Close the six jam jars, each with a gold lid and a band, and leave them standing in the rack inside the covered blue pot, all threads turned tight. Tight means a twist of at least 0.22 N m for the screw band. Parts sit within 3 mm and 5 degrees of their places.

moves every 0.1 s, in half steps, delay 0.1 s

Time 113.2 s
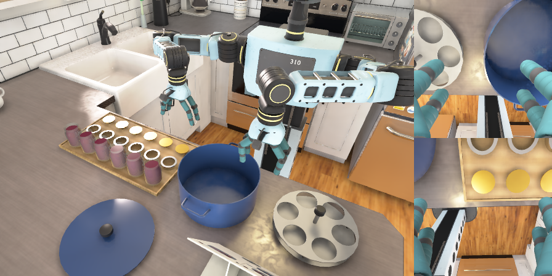C540 R475641454500600500414500551112t519434631i519566631m481566631r481434631e456600527 L543628378500600499412500548072t519543631i519455631m481455631r481545631e621577392

L621560484502504500500t500488500i500511500m500511500r500488500
L621562484t500495500i500512500m500512500r500488500
L621562484t500495500i500505500m500505500r500495500
L619562484500502498500t500497500i500505500m500505500r500495500
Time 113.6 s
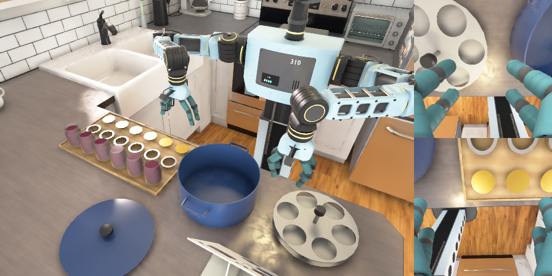C540 R475641455500600500414500551112t519434631i519566631m481566631r481434631e456600527 L562638375499600500413499549048t519531631i519468631m481468631r481532631e640583391

L615558485500502498500t500496499i500504499m500504499r500495499
L605554486t500491498i500514497m500514497r500486497e587526525
L587544489t500497499i500504499m500504499r500496499
L566534492t500502501i500499501m500499501r500502501
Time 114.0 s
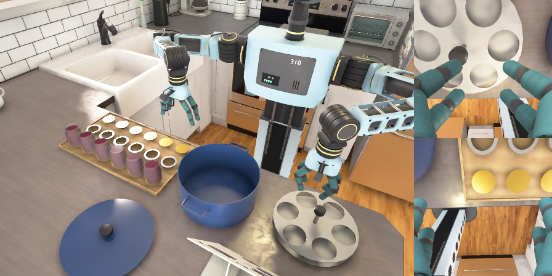C540 R475641454500600500414500551112t519434631i519566631m481566631r481434631e456600527 L578646373499600500413500550038t519526630i519473631m481473631r481526631e652587394

L540520496i500495501m500495501r500506501
Lt500503501
L506502501500502500500
hold
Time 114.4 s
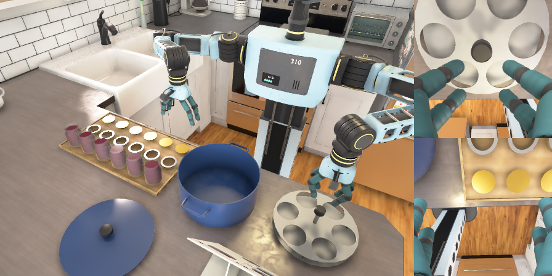C540 R475641454500600500414500551112t519434631i519566631m481566631r481434631e456600527 L587651371500600500413500550040t519528631i519472631m481472631r481528631e659589396

hold
hold
L502516502
L502534502
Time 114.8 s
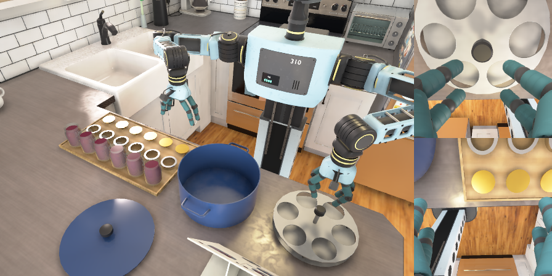C540 R475641455500600500414500551112t519434631i519566631m481566631r481434631e456600527 L587651371500600500414500551040t519528631i519472631m481472631r481528631e659589396

L502552502
L502558502
L502552502
L502540502
